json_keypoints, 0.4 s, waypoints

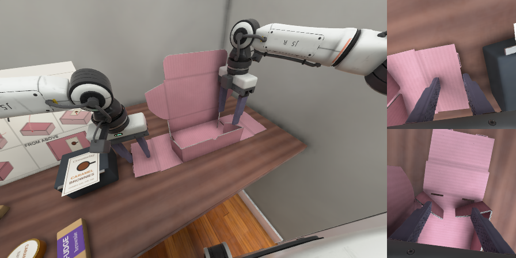R 521 -244 81, 0 -1 -100, -97 -22 1, 80. L 444 106 21, 14 -4 -99, -10 99 -5, 47. Base. Head -13 43. Camera 149 -17 388, 71 -16 -68, -22 -97 0
{"right": {"points": [521.0, -241.9, 200.9, 569.6, -232.3, 80.6, 471.7, -254.7, 81.2]}, "left": {"points": [428.0, 110.0, 139.9, 440.8, 139.2, 19.4, 447.6, 72.4, 22.7]}, "base": [0.0, 0.0, 0.000], "head": [-0.226, 0.751]}

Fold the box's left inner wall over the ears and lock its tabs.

{"right": {"points": [523.4, -240.3, 189.1, 567.7, -229.7, 67.4, 470.6, -253.0, 71.0]}, "left": {"points": [413.4, 92.5, 160.4, 442.3, 121.4, 43.0, 455.6, 57.5, 48.8]}, "base": [0.0, -0.1, 0.000]}
